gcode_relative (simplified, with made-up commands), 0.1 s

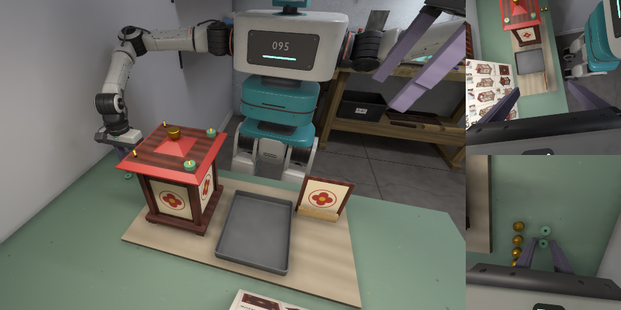R 422 -433 13, 0 0 -100, 11 -99 0, 38. L 386 245 409, 2 -31 -95, -100 -8 0, 128. Base. Camera 840 122 552, -73 -28 -62, -37 93 1

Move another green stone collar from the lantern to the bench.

T1 G91 G1 X0.0 Y-0.1 Z3.5
